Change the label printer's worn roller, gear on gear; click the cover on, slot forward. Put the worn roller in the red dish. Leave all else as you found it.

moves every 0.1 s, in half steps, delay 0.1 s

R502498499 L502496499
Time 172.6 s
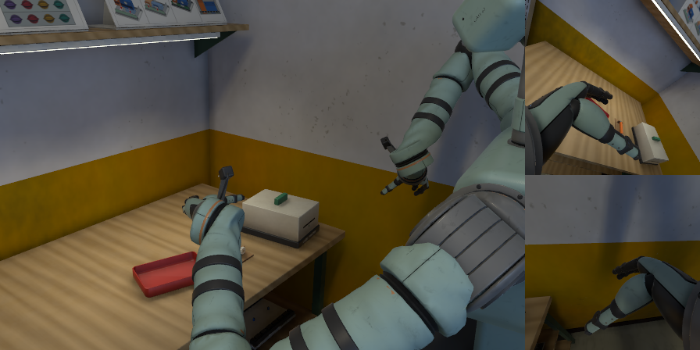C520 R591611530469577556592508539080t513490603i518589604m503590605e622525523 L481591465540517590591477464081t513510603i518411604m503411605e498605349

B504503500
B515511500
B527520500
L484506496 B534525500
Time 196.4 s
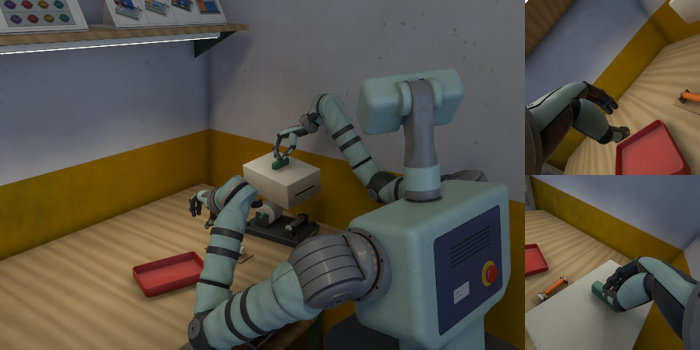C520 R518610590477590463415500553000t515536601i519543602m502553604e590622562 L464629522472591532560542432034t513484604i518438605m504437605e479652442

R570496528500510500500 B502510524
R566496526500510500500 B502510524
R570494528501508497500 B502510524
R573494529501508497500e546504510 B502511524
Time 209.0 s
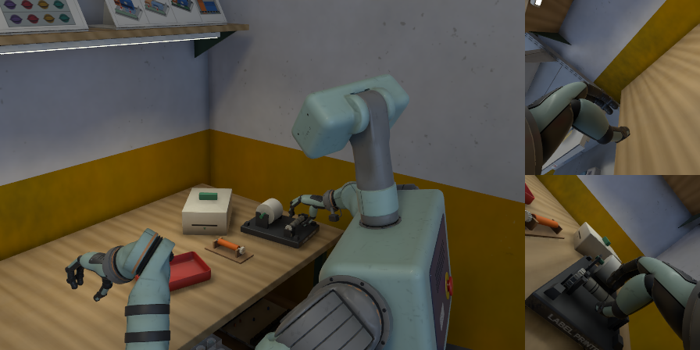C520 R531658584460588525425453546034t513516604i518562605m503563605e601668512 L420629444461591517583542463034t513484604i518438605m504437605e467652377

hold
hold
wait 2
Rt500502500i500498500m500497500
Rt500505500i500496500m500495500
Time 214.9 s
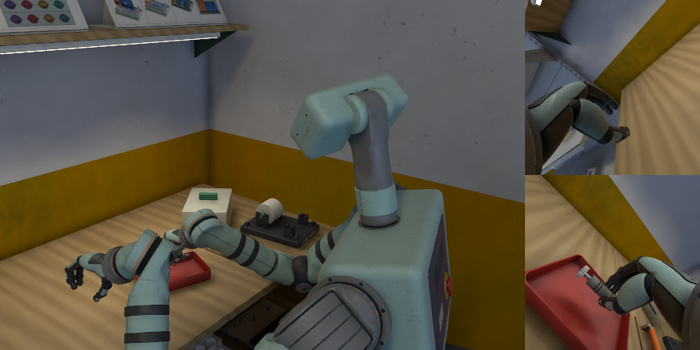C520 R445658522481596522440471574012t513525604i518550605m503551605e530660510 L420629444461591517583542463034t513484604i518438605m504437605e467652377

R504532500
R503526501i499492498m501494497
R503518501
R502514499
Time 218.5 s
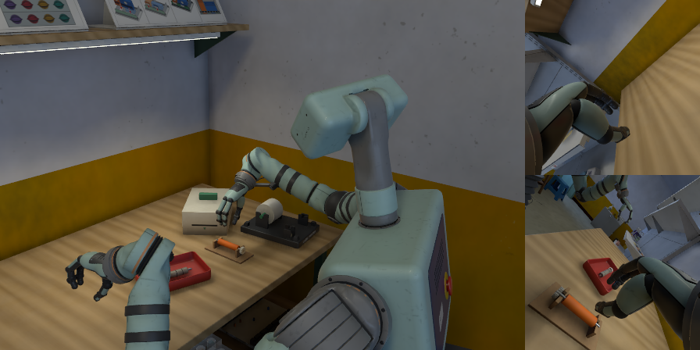C520 R481649559481595476442470424034t513516604i517562605m504562605e559633552 L420629444461591517583542463034t513484604i518438605m504437605e467653377

R507500503
hold
hold
hold
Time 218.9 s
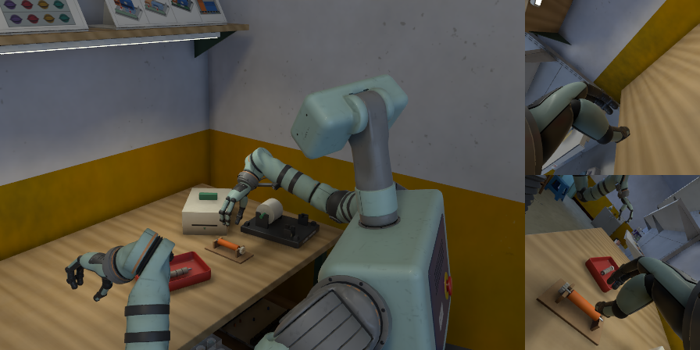C520 R482649561482595477442470424034t513516604i517562605m504562605e560632553 L420629444461591517583542463034t513484604i518438605m504437605e467653377

hold
R502496496
hold
R502496496500498500500
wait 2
R497518495
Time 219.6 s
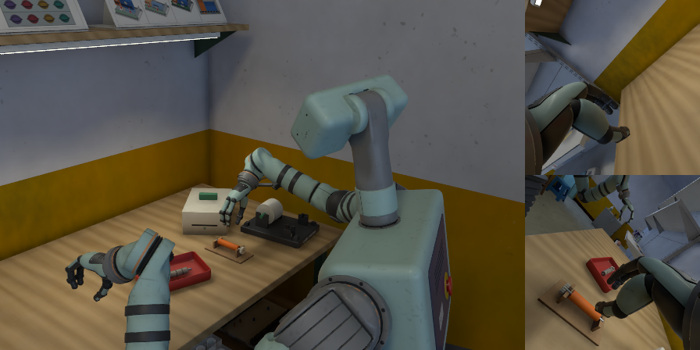C520 R482649561482596476443470424034t513516604i517562605m504562605e560632553 L420629444461591517583542463034t513484604i518438605m504437605e467653377

R495538491
R495544491502502499500
R497542490
R497532490
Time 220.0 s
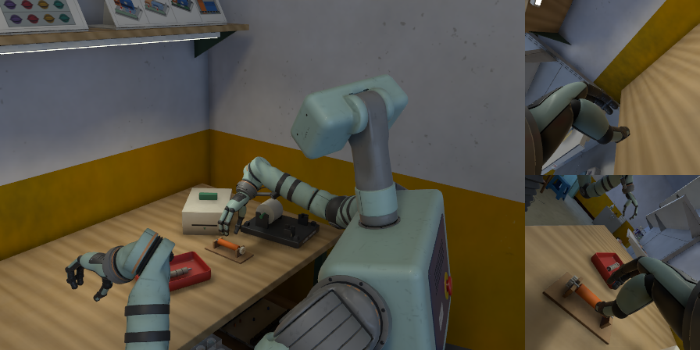C520 R481658560482596477442471424034t513516604i517562605m504562605e560636551 L420629444461591517583542463034t513484604i518438605m504437605e467653377

R498524492
R498520492
R498518492
R499510494
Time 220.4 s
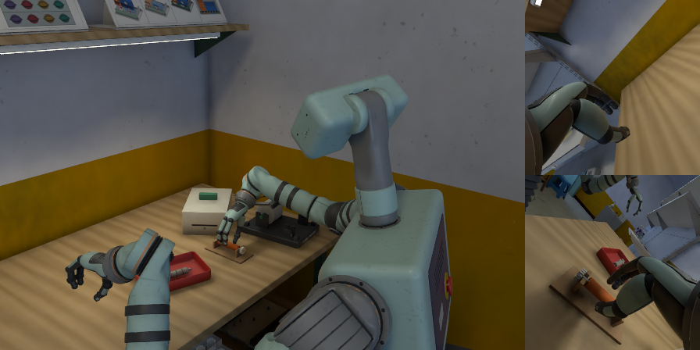C520 R480664558482596477442471424034t513516604i517562605m504562605e559640549 L420629444461591517583542463034t513484604i518438605m504437605e467653377

hold
R501496497
hold
Rt500503500i500497500m500497500
Rt500506500i500495500m500495500
Rm500495500
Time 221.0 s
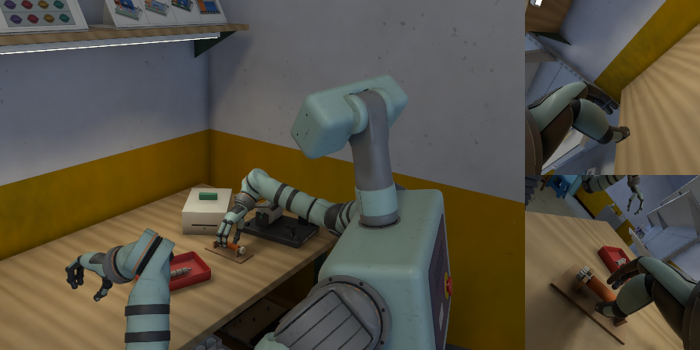C520 R480665558482596477442471424033t513516604i517562605m504562605e559640548 L420629444461591517583542463034t513484604i518438605m504437605e467653377

Rt500505500i500495500m500495500
Rt500504500i500495500m500495500
Rt500504500i500495500m500495500
Rt500504500i500495500m500495500
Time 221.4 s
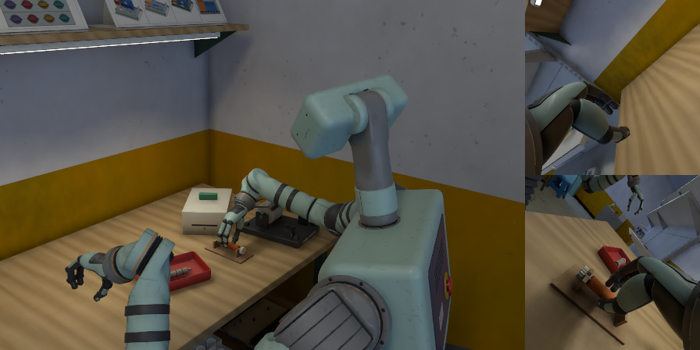C520 R480665558482596477442471424020t513523605i517555605m504555605e559640548 L420629444461591517583542463034t513484604i518438605m504437605e467653377

Rt500504500i500495500m500495500
Rt500501500i500499500m500499500
Rt500507498i500496499m500498499
Rt501514496i500493497m500496498
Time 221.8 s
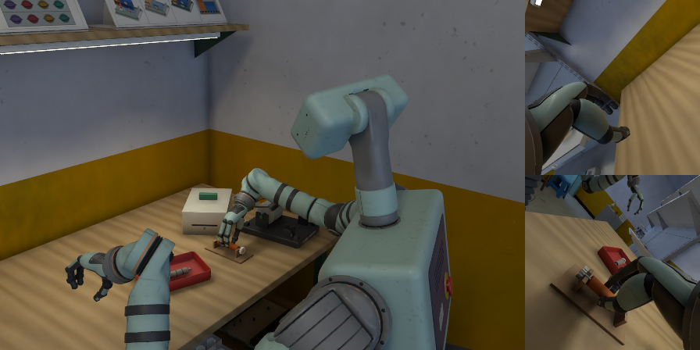C520 R480665558482596477442471424015t513524605i517552606m504552606e559640548 L420629444461591517583542463034t513484604i518438605m504437605e467653377

Rt501517494i500490496m500495497
R501494497
R501486497t501517494i499489496m500493497
R501474497e491496501
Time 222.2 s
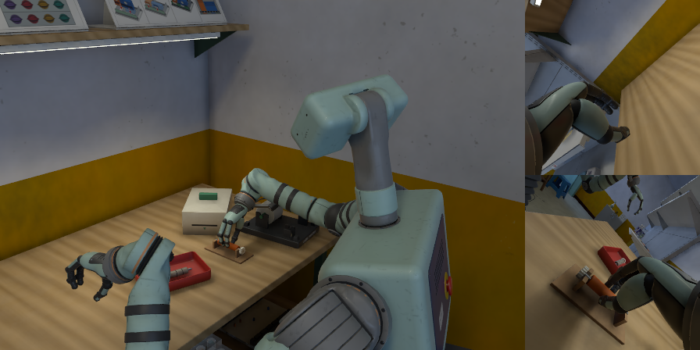C520 R480665558482596477442471424012t513526604i518551605m504552605e559640548 L420629444461591517583542463034t513484604i518438605m504437605e467653377

R502464496t502516495
R502458496
R504442500
R511430503498502501500
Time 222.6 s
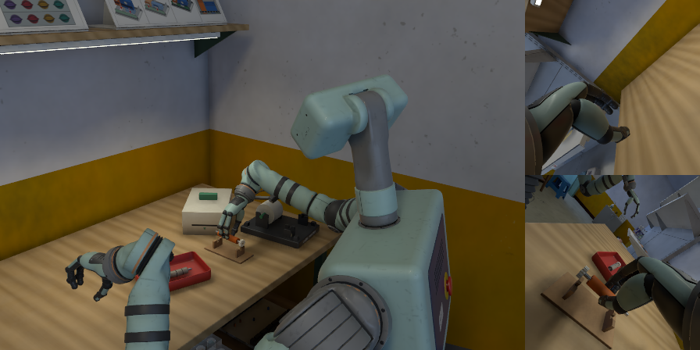C520 R480657558482596477442471424012t513526604i517551605m504551605e559638550 L420629444461591517583542463034t513484604i518438605m504437605e467653377

R527436510499518503500
R545452517499536505500
R563470528498552508500
R575482532496562509500e608534478
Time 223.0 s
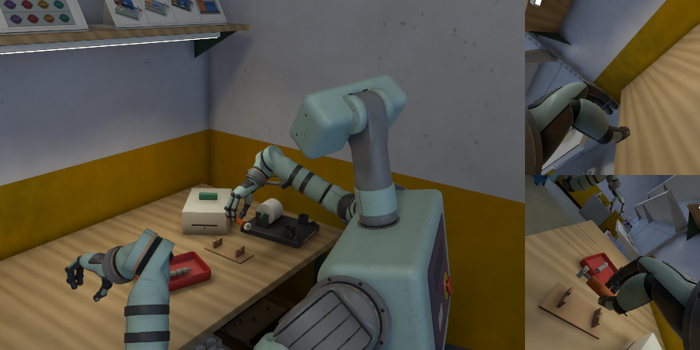C520 R487645561475595481429469437012t513526604i517551605m504551605e568635553 L420629444461591517583542463034t513484604i518438605m504437605e467653377

R580486534496564509500e605538465
R582490535498566508500e598536458
R580492536499566510500e590534451
R580490536499564510500e579532449
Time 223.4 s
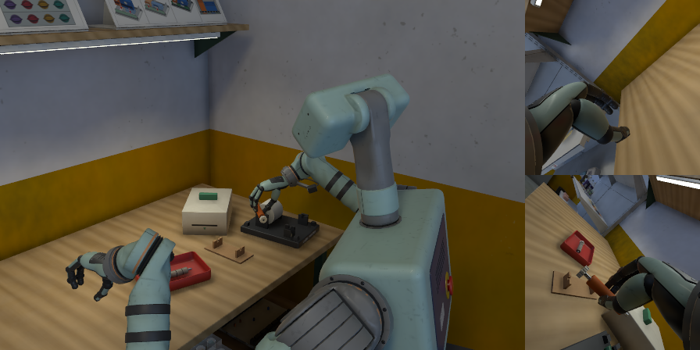C520 R504643570462593495410462479012t513526604i517551605m504551605e592642546 L420629444461591517583542463034t513484604i518438605m504437605e467652377

R582488535498564508500e568530446
R579490535498566508500e555530444
R571496530498564508500e539532444
R559504525500556507500t500517494m500494498e523534449
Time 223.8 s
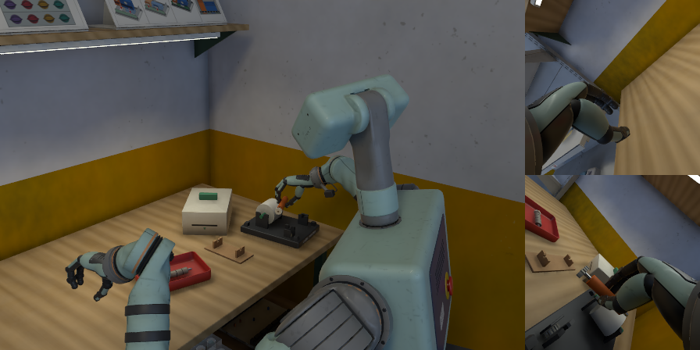C520 R521641579458590514414456524012t513526604i517551605m504551605e609649534 L420629444461591517583542463034t513484604i518438605m504437605e467652377

R543516518500540504500e508532458
R528526511499524503500
R516536507
R509540504
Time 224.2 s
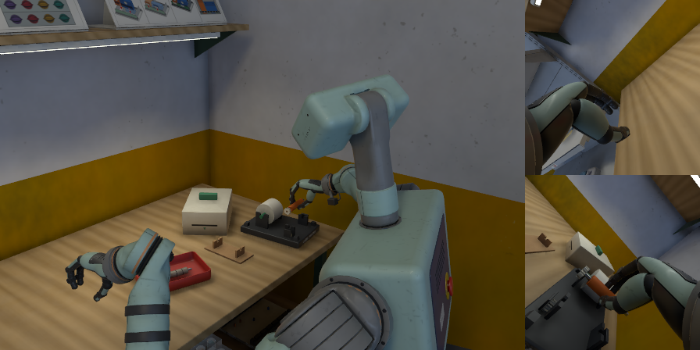C520 R530646584460588525425453546012t513526604i517551605m503551605e612656524 L420629444461591517583542463034t513484604i518438605m504437605e467652377

R504540500
R501534497
R501520497
hold
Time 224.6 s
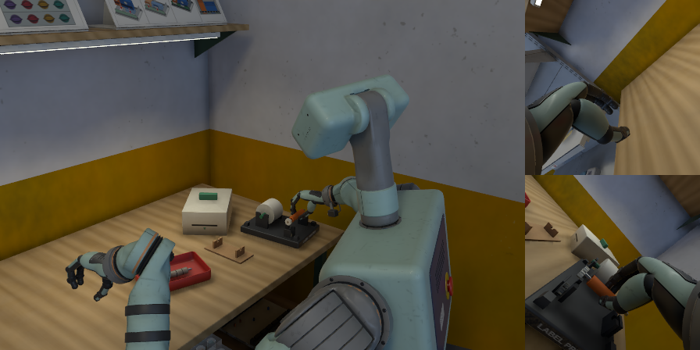C520 R530654584460588524425453546012t512526604i517551605m503551605e612660518 L420629444461591517583542463034t513484604i518438605m504437605e467652377

hold
hold
R501500495
R500504493500498500500
R501506495
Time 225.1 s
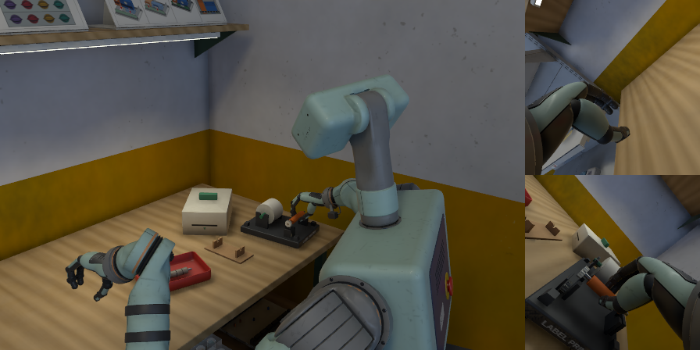C520 R530655584460588524425453546012t512526604i517551605m503551605e612660518 L420629444461591517583542463034t513484604i518438605m504437605e467652377

R502506496
R501506497e491508493
R501506497e490508494
R501506497
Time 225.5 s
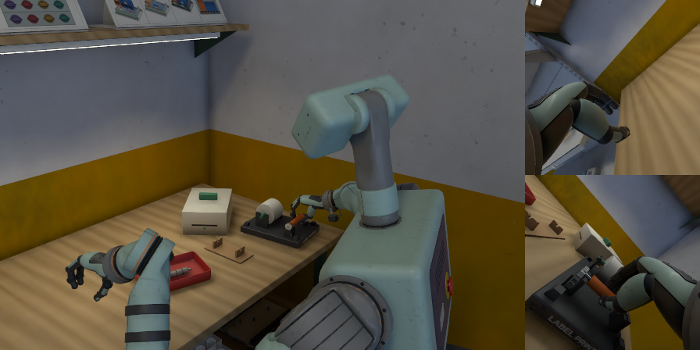C520 R530658584460588524424453545012t512526604i517551605m503551605e611661516 L420629444461591517583542463034t513484604i518438605m504437605e467652377

R501504497
R502502499
hold
R501498497
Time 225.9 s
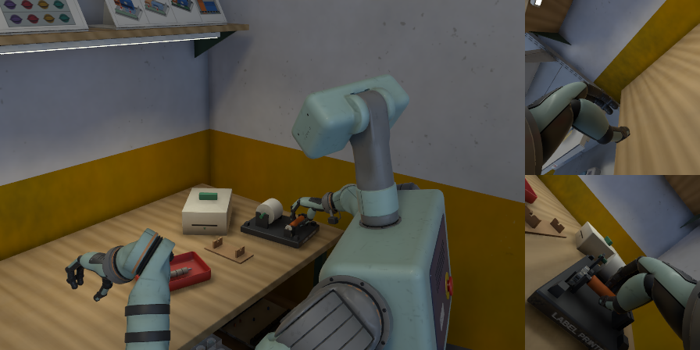C520 R530659584460588524424453545012t512526604i517551605m503551606e611662515 L420629444461591517583542463034t513484604i518438605m504437605e467652377

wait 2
Rt501512497i500492498m500495498
Rt500504499i500497499m500498499
Rt500499500i500501500m500501500
Rt500499500m500501500
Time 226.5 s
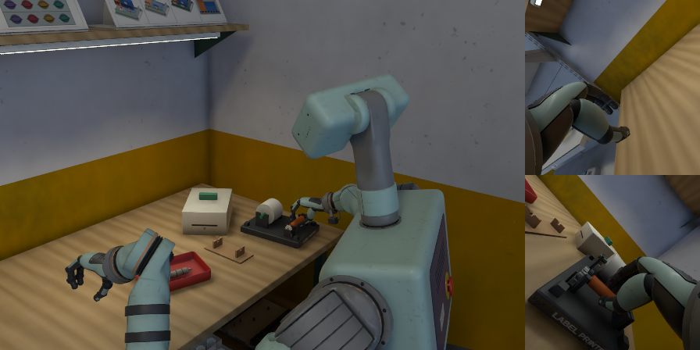C520 R530659584460588524424453545014t512525604i517552605m503552606e611662515 L420629444461591517583542463034t513484604i518438605m504437605e467652377

Rt500498500i500502500m500502500
Rt500498500i500502500m500502500
Rt500494500i500506500m500507500
Rt500495500
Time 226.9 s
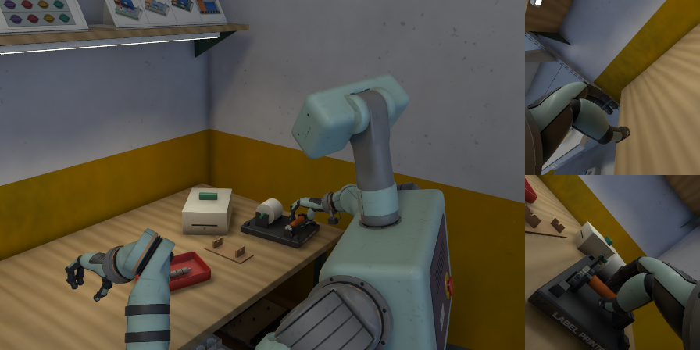C520 R530659584460588524424453545019t512523604i517555605m503555606e611662515 L420629444461591517583542463034t513484604i518438605m504437605e467652377

hold
Ri501502500m500501500
R502494496
R508480493
R514466492
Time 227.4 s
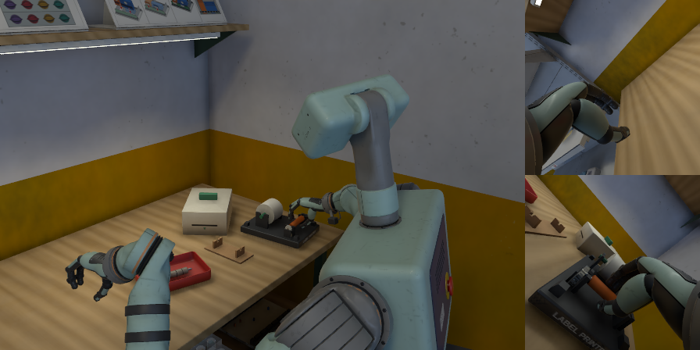C520 R531659583460588524424453545028t512519604i518560605m503560606e611662515 L420629444461591517583542463034t513484604i518438605m504437605e467652377

R515454491
R511446491
R501432495e508470537
R491424501498500501500e499464549
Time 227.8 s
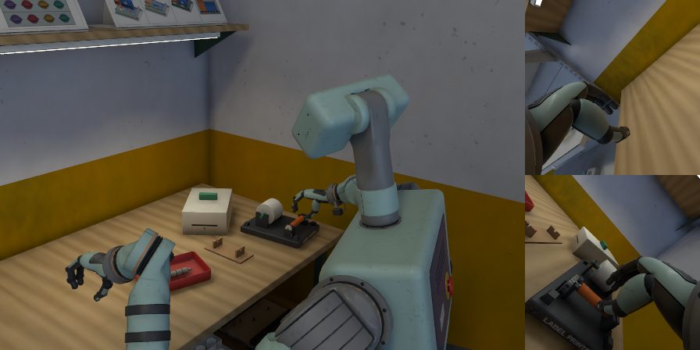C520 R533650582460588524424453545028t512519604i518560605m503560606e615658518 L420629444461591517583542463034t513484604i518438605m504437605e467652377

R474440506491512501500e486468555
R459462513485524502500e467476554
R446478518483528503500e451484555
R437484523480530502500e440484556
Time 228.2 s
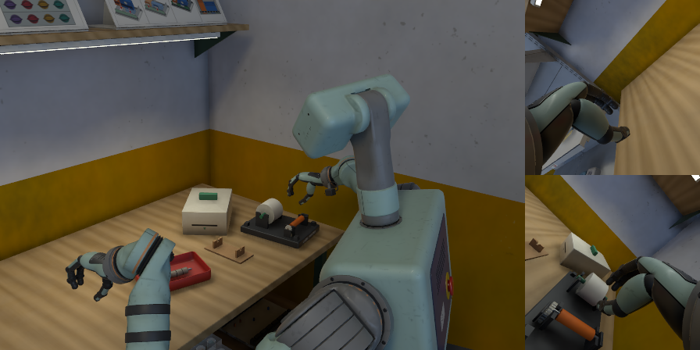C520 R528638584461590522429456555028t512519604i518560605m503560606e612651529 L420629444461591517583542463034t513484604i518438605m504437605e467652377

R433490524480532502500e429484554
R431490525480532502500
R431490525481532504500
R431490525481532504500
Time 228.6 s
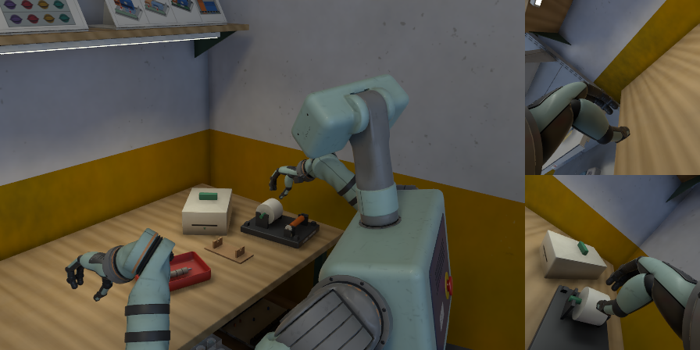C520 R513637589465592516445466576028t512519604i518560605m503560606e597647541 L420629444461591517583542463034t513484604i518438605m504437605e467652377

R431490525480532502500
R431492525480530502500
R431492525482530501500
R430492523480532502500
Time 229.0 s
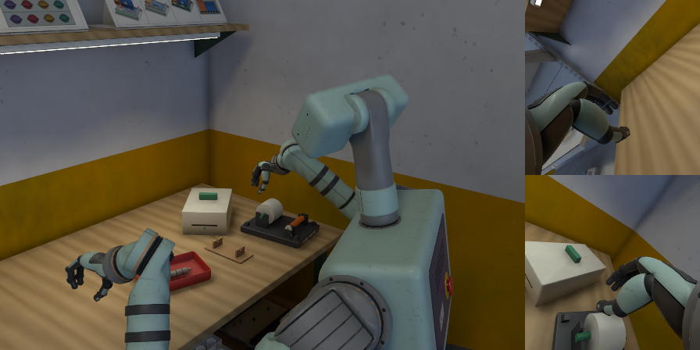C520 R498635596466594510466478592028t512519604i518560605m503560606e579641549 L420629444461591517583542463034t513484604i518438605m504437605e467652377

R430492523481532504500
R430492523481530504500
R430494523482530501500
R429498521485526502500
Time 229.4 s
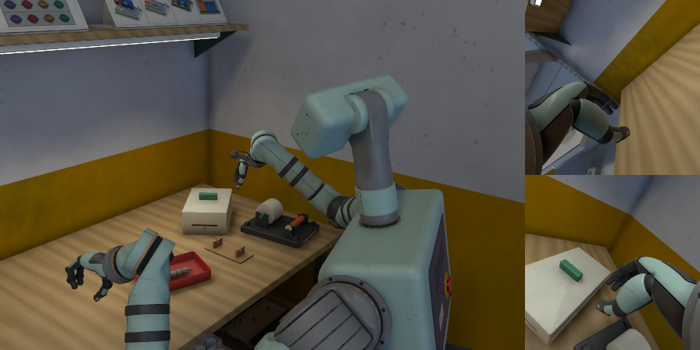C520 R482635602466594504490492599028t512519604i518560605m503560606e557635551 L420629444461591517583542463034t513484604i518438605m504437605e467652377

R424504522492516502500
R424508522
R439508518
R456508512
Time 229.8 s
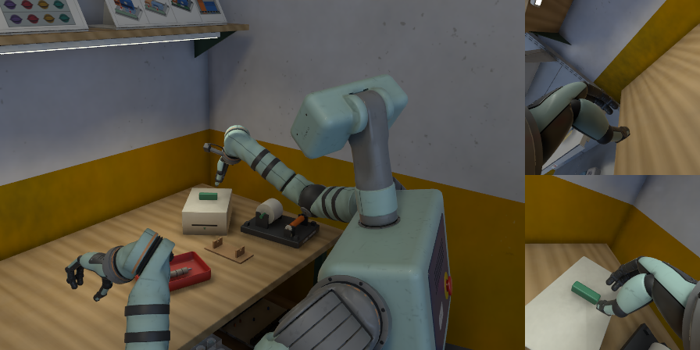C520 R466636608466594501503500600028t512519604i518560605m503560606e539625549 L420629444461591517583542463034t513484604i518438605m504437605e467652377

R477504504
hold
hold
hold
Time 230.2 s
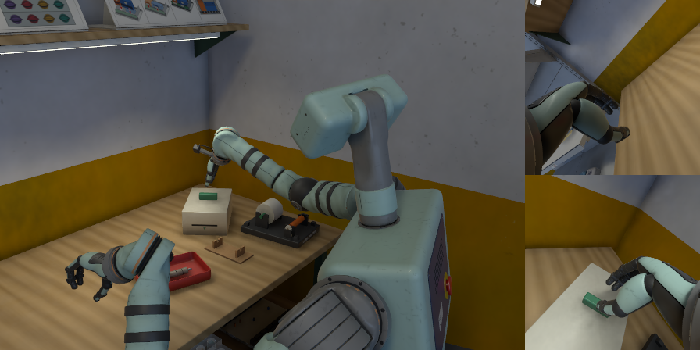C520 R460637610466594501503500600028t512519604i518560605m503560606e534621547 L420629444461591517583542463034t513484604i518438605m504437605e467652377

hold
hold
R499498494
hold
hold
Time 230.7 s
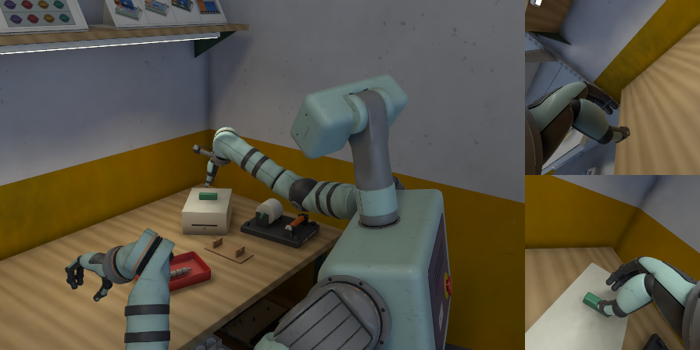C520 R459637609466594501503500600028t512519604i518560605m503560606e534622547 L420629444461591517583542463034t513484604i518438605m504437605e467652377

hold
R502514496t501501500i500499500m500499500
R503532498
R503532498
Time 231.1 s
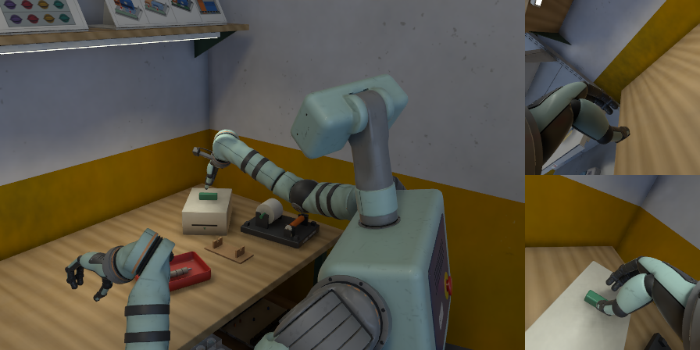C520 R459640609466594501503500600027t512519604i518559605m503559606e534622547 L420629444461591517583542463034t513484604i518438605m504437605e467652377

R503528498t500501500
R502524496
R502522496
hold
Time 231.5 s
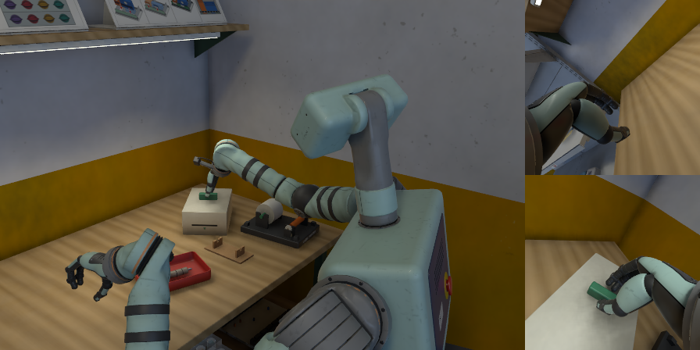C520 R460647609466594501503500600026t513520604i518559605m503559606e535626547 L420629444461591517583542463034t513484604i518438605m504437605e467652377

R501500497
hold
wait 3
R503494498
hold
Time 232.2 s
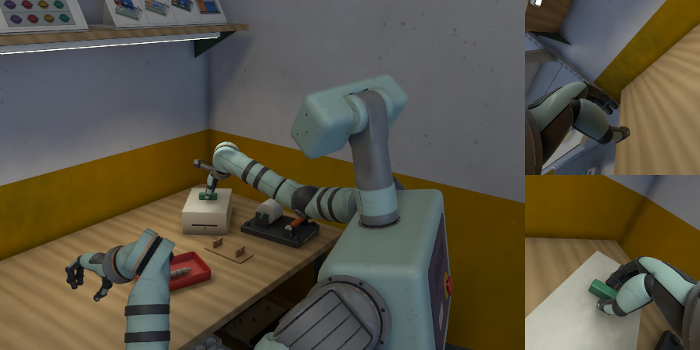C520 R459648609466594501503500600026t513520604i518559605m503559606e536627546 L420629444461591517583542463034t513484604i518438605m504437605e467652377

R503494498
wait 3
Rt500512500i500493500m500492500
Rt502522495i500485496m501486494
Rt504528489i500485496m501486494
